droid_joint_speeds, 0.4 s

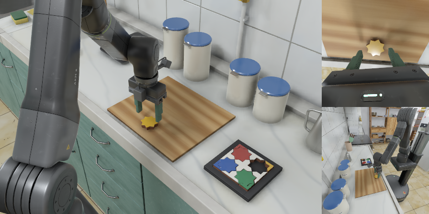R joints -33 43 95 0 43 21, 484 195 60, 0 -1 -100, 21 -98 1, 68. Torso joints 481. Base. Camera -22 -480 773, 49 60 -63, 76 -65 -2

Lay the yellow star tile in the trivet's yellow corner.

[0.00, 0.07, 0.01, 0.00, -0.07, 0.00, 0.38, 0.000, 0.000, 0.000, 0.000]
